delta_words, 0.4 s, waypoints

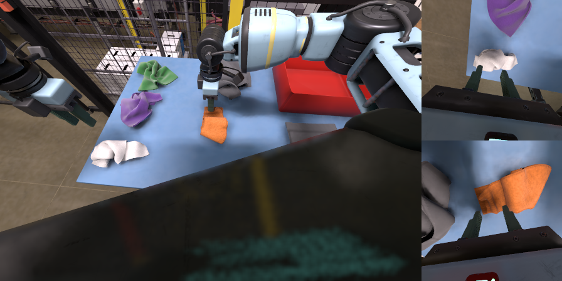R 3 418 377, 0 100 0, -8 0 -100, 47. L -349 314 220, 1 100 0, 100 -1 -9, 40. Base. Head -17 63. Camera 488, 0 89 45, 100 0 0

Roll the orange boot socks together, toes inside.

R right 1 down 41 away 15 tipaway 0 L right 0 B500500500
